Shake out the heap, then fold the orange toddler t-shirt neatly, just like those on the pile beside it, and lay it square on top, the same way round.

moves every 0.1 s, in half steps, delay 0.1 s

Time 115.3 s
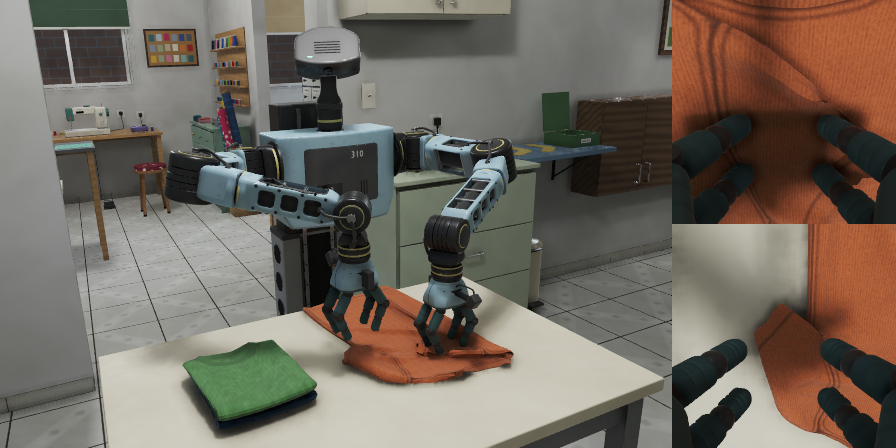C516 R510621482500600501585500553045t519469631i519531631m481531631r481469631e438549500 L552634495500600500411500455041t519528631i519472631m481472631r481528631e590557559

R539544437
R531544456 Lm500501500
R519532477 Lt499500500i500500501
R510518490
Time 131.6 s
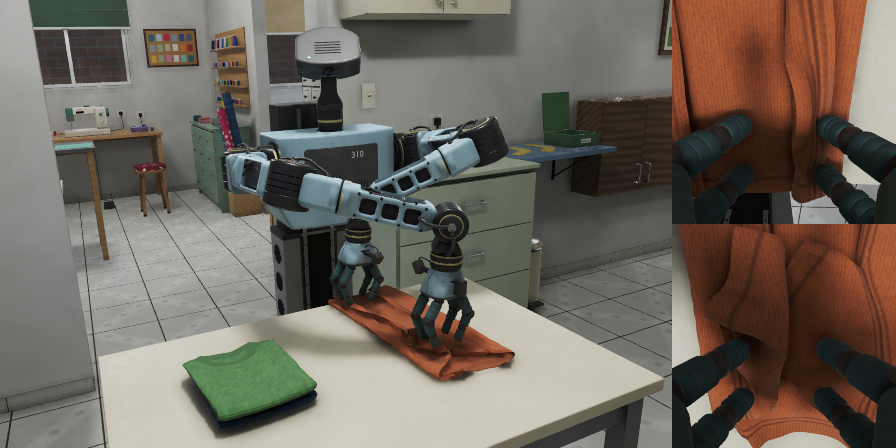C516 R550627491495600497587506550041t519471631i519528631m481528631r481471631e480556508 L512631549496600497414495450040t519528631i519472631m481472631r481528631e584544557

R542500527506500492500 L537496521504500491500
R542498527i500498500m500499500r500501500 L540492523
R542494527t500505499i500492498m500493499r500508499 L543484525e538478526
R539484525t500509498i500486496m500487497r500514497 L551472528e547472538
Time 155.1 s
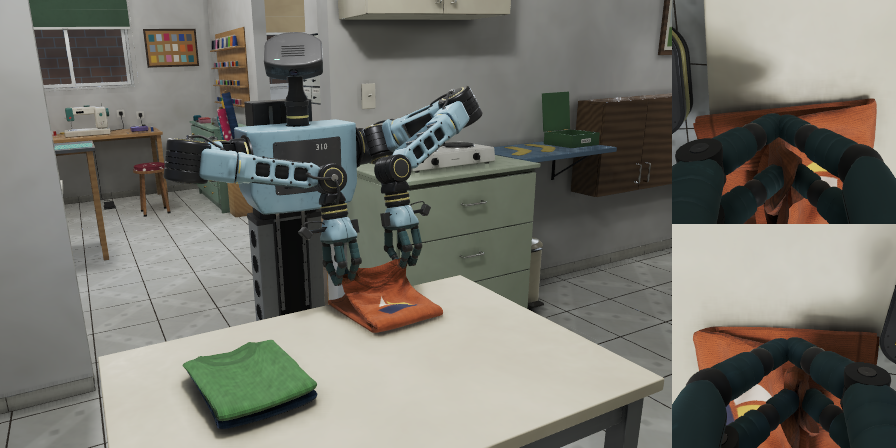C516 R504615537512597478452525584000t519498631i519507633m481519629r481502628e423547539 L541615560512597478548475416000t518502631i519493632m481494629r481511629e584531622

R492514511484500491500 L489518516485500490500
R490518518479500488500 L486524524479500488500
R487522522476500486500 L483530527476500486500
R486524524474500485500 L482532526473500486500
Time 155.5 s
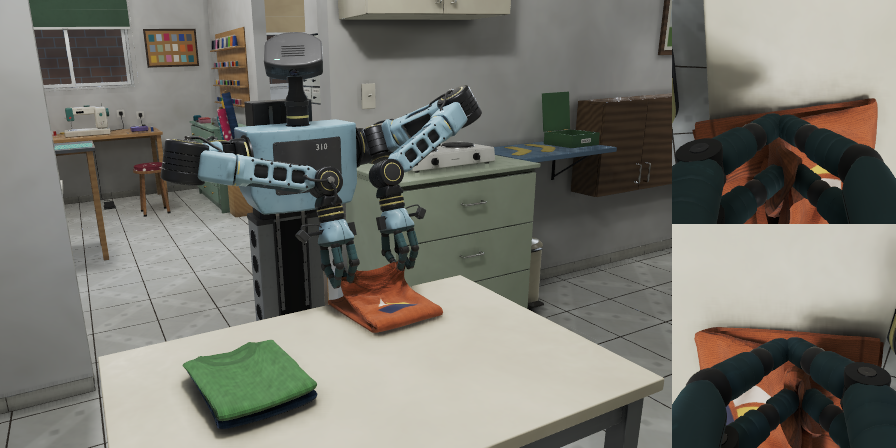C516 R503617539517593469454536581000t519498631i519507633m481518629r481502628e421547539 L540619563518593469546464419000t518502631i519493632m481494629r481511630e583531621

R486528524474500485500 L482534526476500486500m500532476
R487530522476500486500 L483534525476500486500
R486532524478500487500 L483534525478500487500
R486532524479500488500 L484534523479500488500e477522460
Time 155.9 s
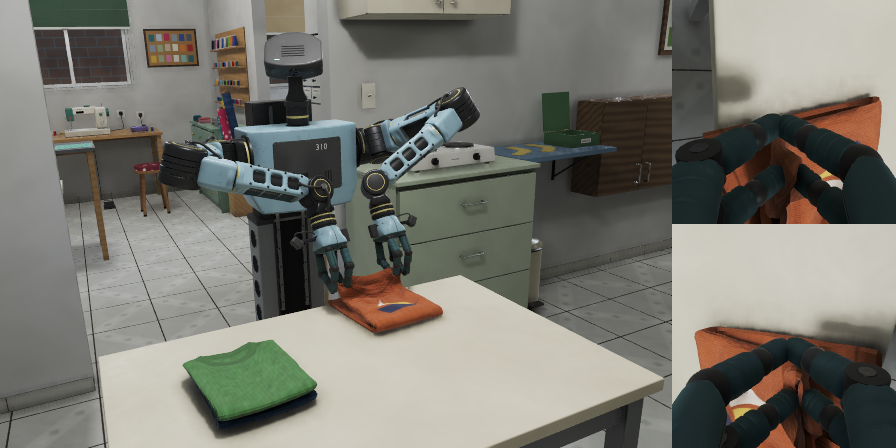C516 R501622542524587456457550575000t519498631i519507633m481518629r481502629e421550539 L537624566525587457543450424000t518502631i519493632m481495629r481511630e581533616

R487528522481498489500 L486530520481500489500e476522461
R490522518485498490500 L490524515484500491500e483520469
R492514511 L493516510e488514479
hold
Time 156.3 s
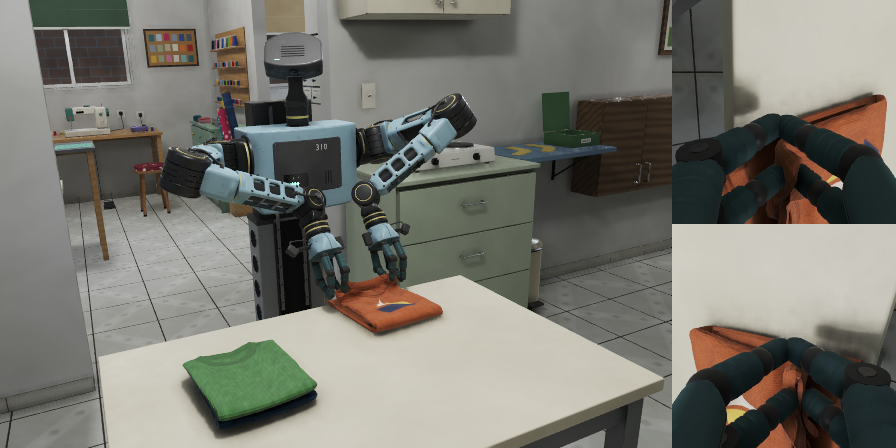C516 R499626545529581449460559570000t519498631i519507633m481518629r481502629e421553538 L535628569529581449540441429000t518502631i519493632m481495629r481511630e578536610

R498502503
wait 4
R500500503
hold
hold
hold
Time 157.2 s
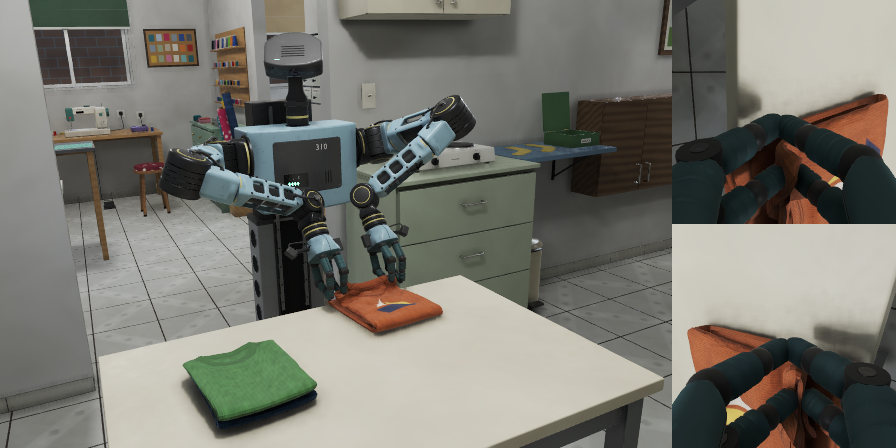C516 R499626545530581449460559570000t519498631i519507633m481518629r481502629e421554538 L535629569529581449540441430000t518502631i519493632m481495628r481511630e577536610

R497502505496500499500 L498502503496500499500
R494504508492500497500 L498504506492500497500
R490506510489500495500 L498506506489500495500
R489508512490500493500 L498508506490500493500
R488508511490502493500 L497508505490500493500
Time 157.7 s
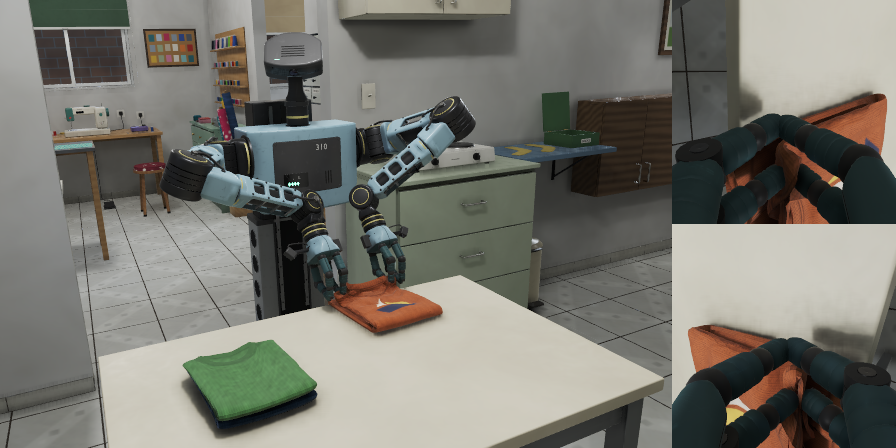C516 R498627546531578446461562568000t519498631i519507633m481518629r481502629e422555538 L535629569531578446539438432000t518502631i519493632m481495628r481511630e576538608

R490506510490500493500 L495508507490500493500
R492504509
R495502507494500498500r500531473
R498500503
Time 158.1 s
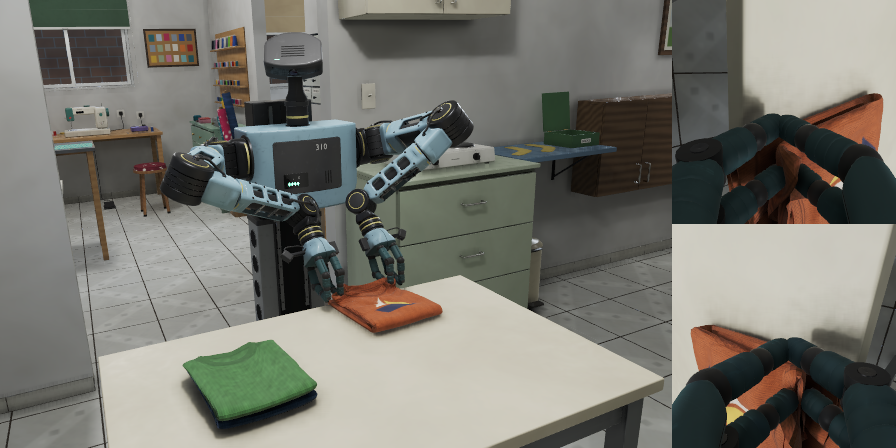C516 R497628547533574442463567564000t519498631i519507633m481518629r481502629e422556538 L535630570533575442537433435000t518502631i519493632m481495628r481511630e574540606

hold
hold
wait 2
R499498502t500526481i500461468m500468482r500529475 L500496500t500475483i500539469m500529478r500467477
R500496500t500511491i500476483m500479491r500513489 Lt500489492i500524484m500516490r500480489
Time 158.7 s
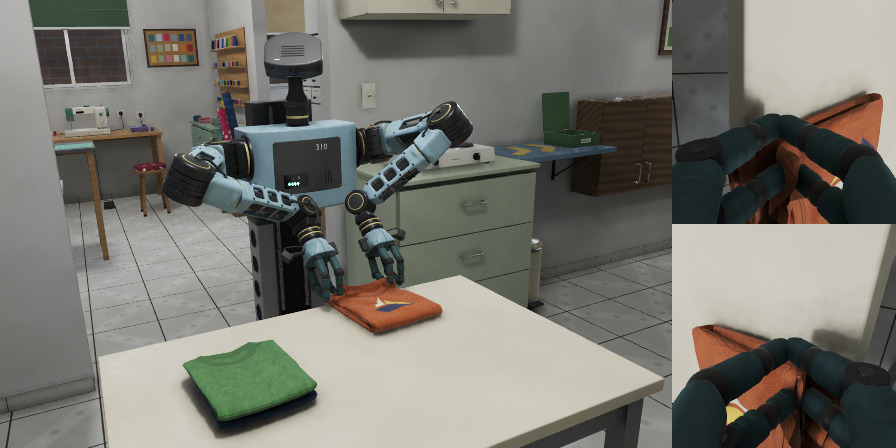C516 R497628547533574441463567564000t519498631i519507633m481518629r481502629e423557538 L535630570533574442537433435000t518502631i519493632m481495628r481511630e574540606

R500494500t500489498i500503496m500496500r500488500 L501494498t500511499i500497496m500493500r500501499
R501492498t500481500i500517499m500506502r500475502 L500494500t500520500i500483499m500482503r500512501
R500492500503500500500t500481501m500509502r500473502 L500492500t500519501m500479503r500515501
R500492500504500501500m500509502r500480502 L500492500502500501500
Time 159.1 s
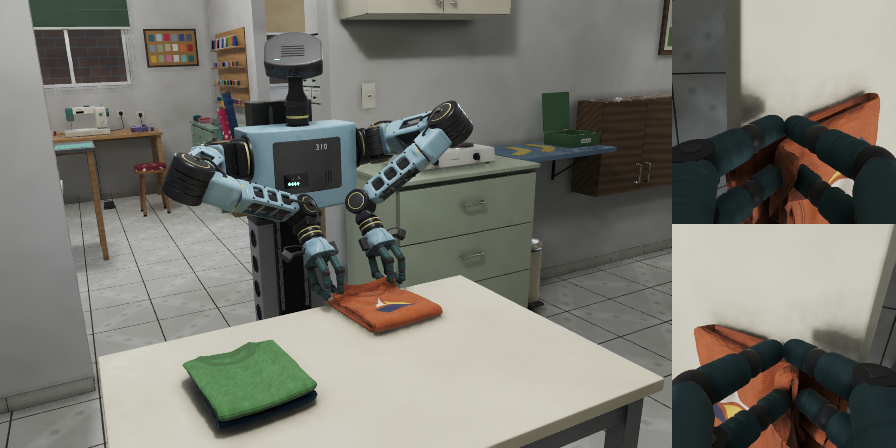C516 R497627547533574441463567564012t519485630i519513630m481518630r481488630e422556538 L535630569533574442537433435013t519515630i519486630m481486630r481516630e575539606

R498492503506500502500m500504501r500492501 L499492502503500502500m500493501r500506501
R498492506505500503500i500503500 L498492503505500503500m500499500
R497494508507500505500r500501500 L497492508507500505500
R498494510508500506500 L495494511508500506500
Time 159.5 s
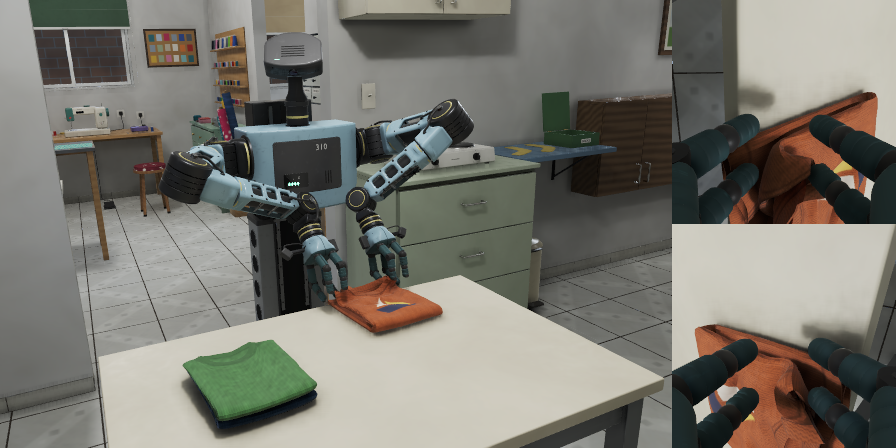C516 R497626547532576444462565566032t519476631i519524631m481524631r481475631e421555538 L535629570532576443537435434031t519524631i519476631m481475631r481525631e576538608

R492496514511500508500 L492496514511500508500
R490496518514500508500 L490498518514500508500e506488512
R488498521516500509500e494486501 L489498519516500509500e506488512
R487500522516500509500 L487498522516500509500e506488512
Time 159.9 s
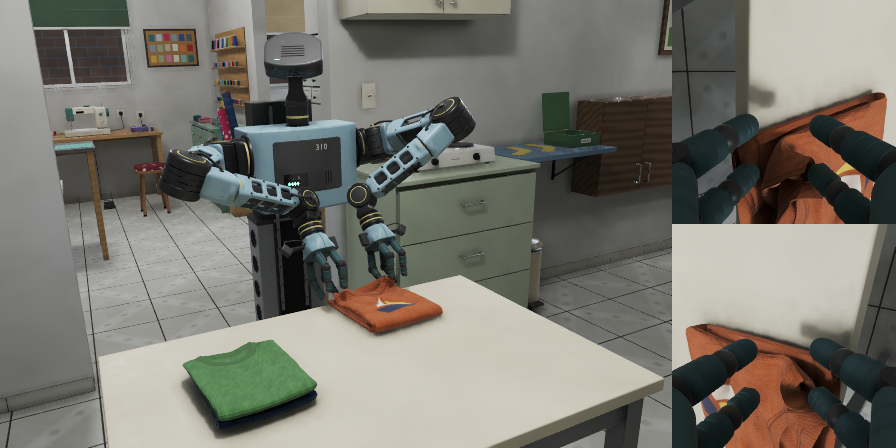C516 R496626549529581448460559570032t519476631i519524631m481524631r481475631e420554538 L534628572529580448540441430031t519524631i519476631m481475631r481525631e577537610

R486500524518500510500 L486500524519500511500e510492514
R486500524519500511500 L485500526521500512500e511494515
R485498526521500512500 L485498526521500512500e513492516
R485496526522500513500 L485496526521500512500e513492516
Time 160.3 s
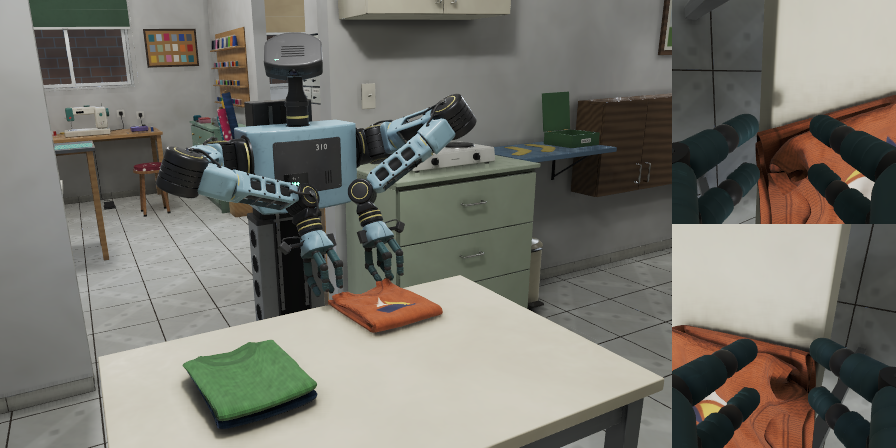C516 R493626553525587457457550575032t519476631i519524631m481524631r481475631e419552539 L532628575525587457543451424031t519524631i519476631m481475631r481525631e579535612

R486492527521500512500 L486494527521500512500
R488488524519500511500 L487490525519500511500
R492484519513500509500 L491482520513500509500
R494478513510500507500 L492478514510500507500
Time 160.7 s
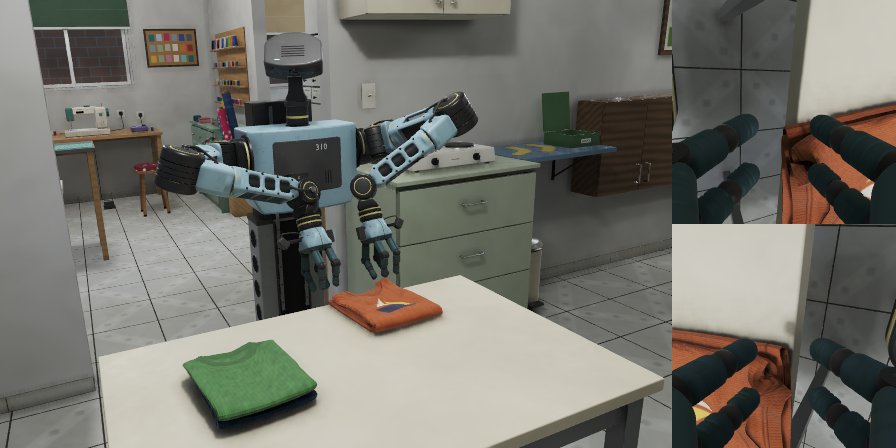C516 R491625557519592467454538580032t519476631i519524631m481524631r481475631e418551539 L529628580519592467546462420031t519524631i519476631m481475631r481525631e580534614

L497482508
R497488505
L499496502
hold
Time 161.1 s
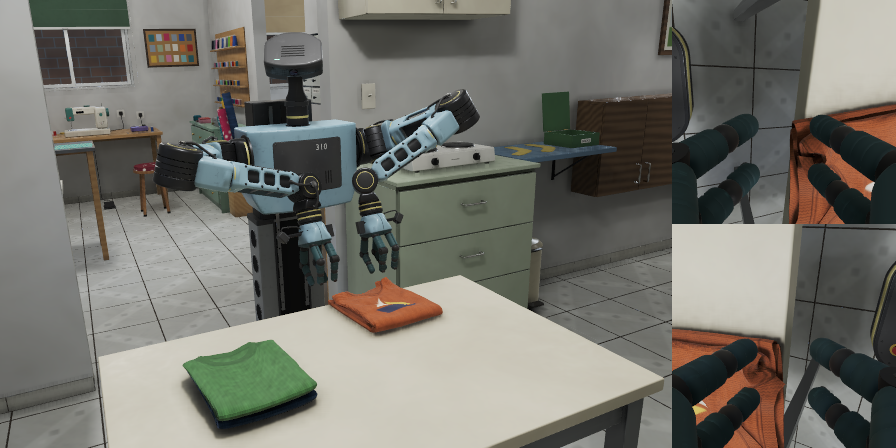C516 R491623558517594470453535581032t519476631i519524631m481524631r481475631e418549539 L529625581517594470547465418031t519524631i519476631m481475631r481525631e581533616

hold
hold
R500496503 L499494502
R500482503e500484500 L499482502e498480499
R499464502e500464500 L499464502e498462499
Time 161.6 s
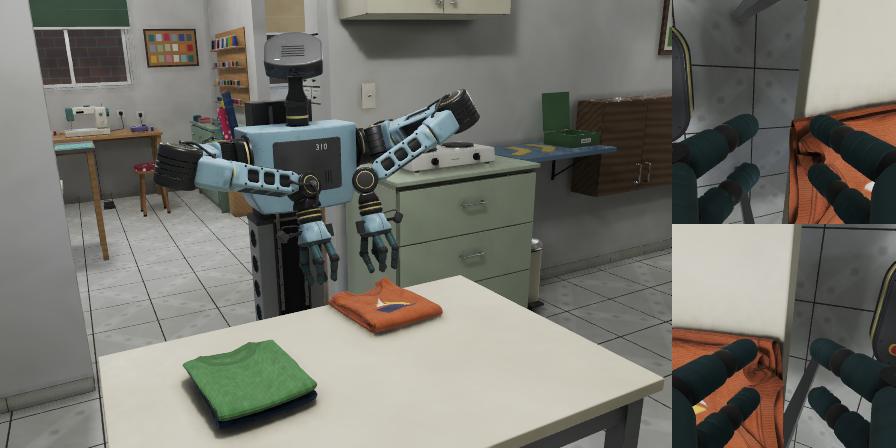C516 R491622558517594470453535581032t519476631i519524631m481524631r481475631e418549539 L529624581517594470547466418031t519524631i519476631m481475631r481525631e581532616

R499444502e497446500 L499444502e499444502
R499434502e497440500 L500434503e501440506
R499436502e497440500 L500434503e502440504
R500436500e499440502 L499436502e502440501
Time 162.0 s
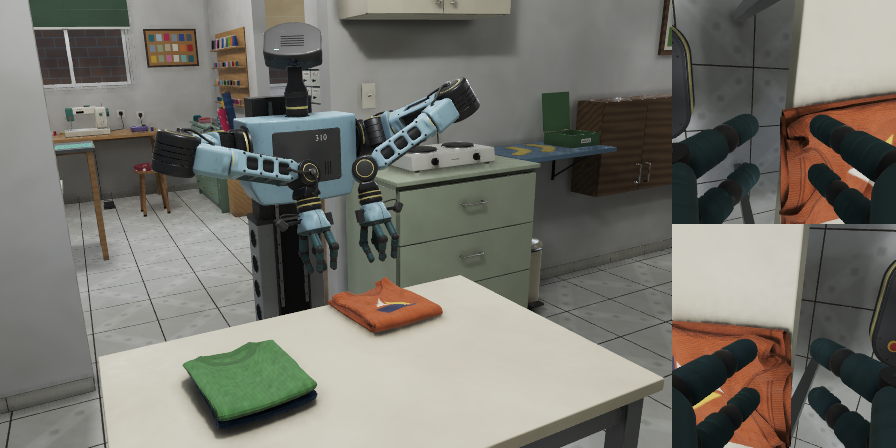C516 R491613558517594470453535581032t519476631i519524631m481524631r481475631e417540539 L529615581517594470546465418031t519524631i519476631m481475631r481525631e581523617

R500442500e500442500 L499442502e500442497
R502450501e503446500 L499450502e497446493
R500468503e503462500 L499468502e497462493
Le499480494
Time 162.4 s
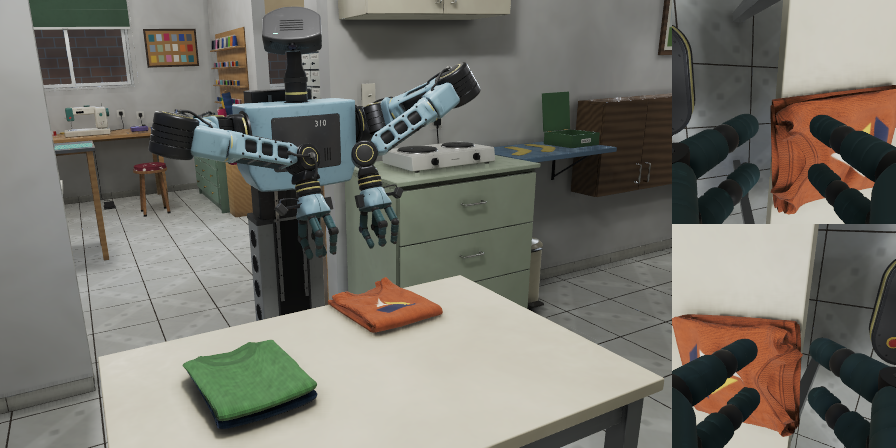C516 R491605558517594470453535581032t519476631i519524631m481524631r481475631e418532539 L529607581517594470547465419031t519524631i519476631m481475631r481525631e581514616

hold
R499496502
hold
hold
R507500490502500501500 L507498490502500501500
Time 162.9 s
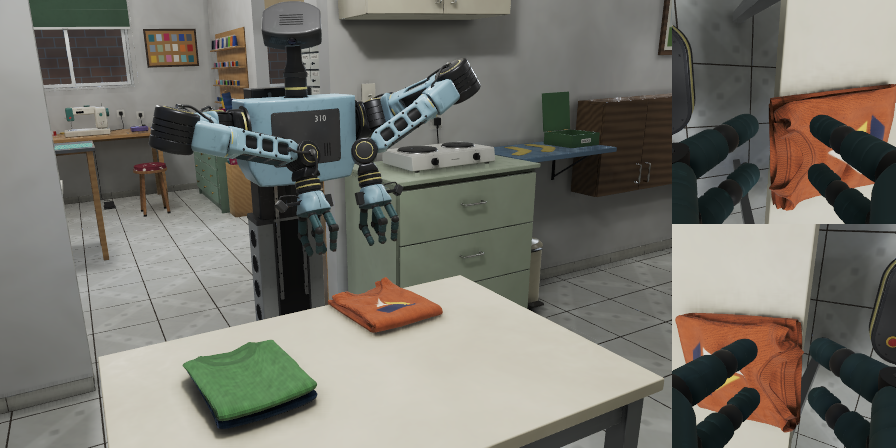C516 R491604558517594470453535581032t519476631i519524631m481524631r481475631e418530539 L529606581517594470547466418031t519524631i519476631m481475631r481525631e581514616

R518502478506500502500 L514500476505500503500
R530506460511500505500 L526504455511500505500
R540510445514500508500 L534508441514500508500
R545516439518500510500 L540512433518500510500
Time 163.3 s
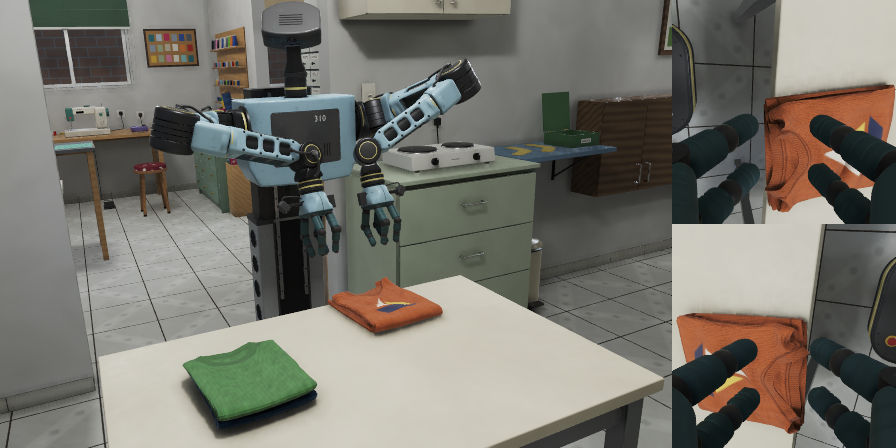C516 R494605554515595473453531582032t519476631i519524631m481524631r481475631e419531539 L531607576515595473547469417031t519524631i519476631m481475631r481525631e583515617

R546520437518500510500 L538516431516500511500
R546524442518500510500 L538522434516500511500
R543528442516500509500 L536526437516500511500
R540532445516500509500 L535528439516500511500e493530478
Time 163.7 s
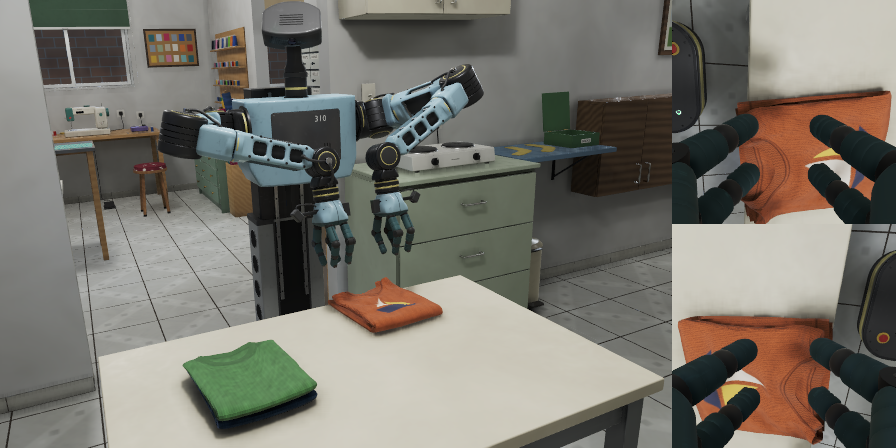C516 R501608544509598483451519585032t519476631i519524631m481524631r481475631e425534538 L537610566510598483549481415031t519524631i519476631m481475631r481525631e584519617

R539534447516500509500 L534530441518502510500
R539538447516500509500 L533536442516500509500
R538542446513500506500 L533542442513500506500
R535552449513500506500 L532550447510500507500
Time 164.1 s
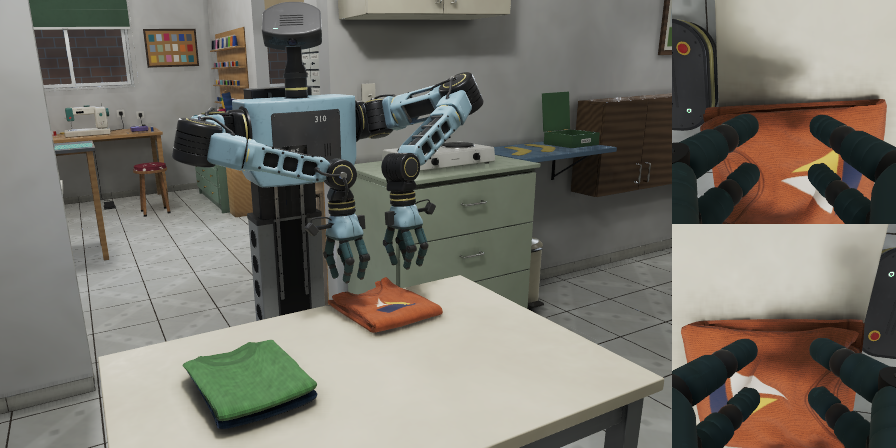C516 R507614536504600493450508586032t519476631i519524631m481524631r481475631e432539539 L543615556504600493549492413031t519524631i519476631m481475631r481525631e582525612

R531558456511500505500e558538511 L529556452508500506500
R522564469 L521562466507500505500
R513566482505500503500 L511566481505500503500
R503562492 L505562493
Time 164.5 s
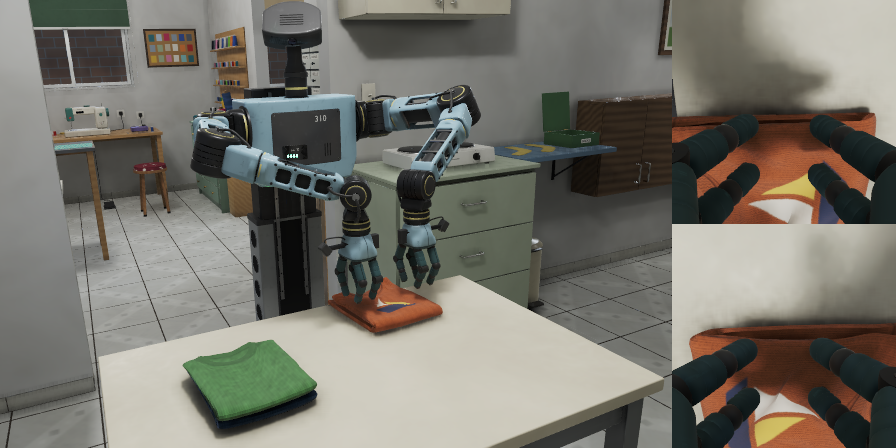C516 R512623529501600499450501587032t519476631i519524631m481524631r481475631e440545540 L547624549500600499549499413031t519524631i519476631m481475631r481525631e579533607

R500550497 L500550500
R500532500 L499530502
R499516502 L499514502
hold
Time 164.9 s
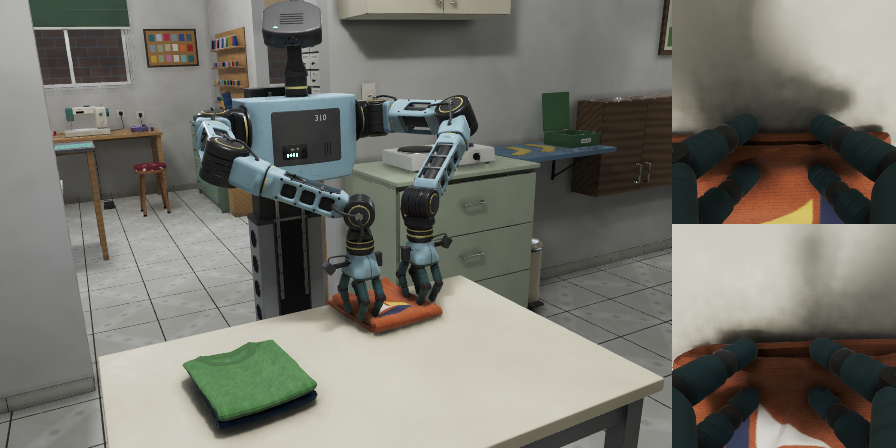C516 R513631528500600500450500587032t519476631i519524631m481524631r481475631e442549541 L547632548500600500549500413031t519524631i519476631m481475631r481525631e578537606

Lr500499500
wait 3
R498502503m500499500 L498502503
R495502507 L498504503m500501500
R494504513500502500500r500501501 L495504507500502500500
